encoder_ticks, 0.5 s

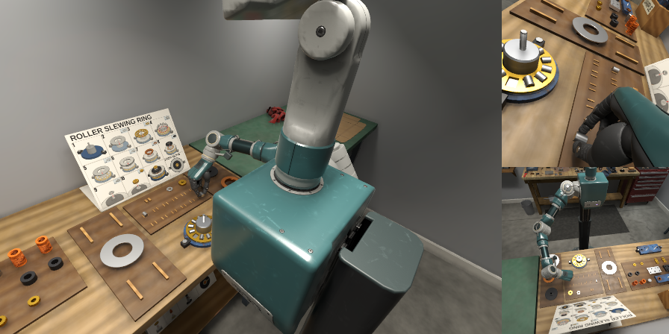R joints 49 43 -52 61 99 -79 -73, 547 -238 46, -19 1 -98, 17 99 -2, 2, tips 15 35 124, 16 60 126, 7 44 67, -10 42 60, -22 41 55. Torso joints 819. Base. Camera -78 294 757, 49 -66 -57, -75 -65 11
2601,2532,1451,2740,3172,1144,1221,2,15,35,124,16,60,126,7,44,67,-10,42,60,-22,41,55,819,0,0,2048

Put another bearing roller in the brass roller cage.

2480,2680,1451,3043,3103,1399,1569,0,15,40,123,16,54,124,7,44,68,-10,42,60,-21,40,54,819,0,0,2048
